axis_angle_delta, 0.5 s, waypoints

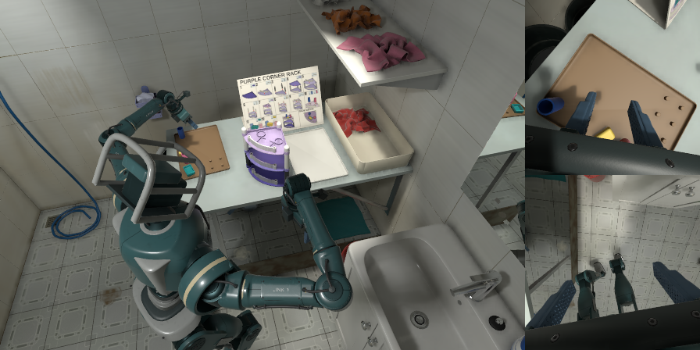R 381 -202 227, 0 0 -100, -18 -98 0, 110. L 470 601 148, 41 -5 -91, -8 -100 2, 46. Base. Camera -70 -630 1165, 41 54 -74, 75 -66 -6

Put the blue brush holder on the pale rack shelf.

left position: -2.6 11.8 -5.3; rotation: 0.01 -0.05 1.00 19.9
base: 0.0 0.0 0.0
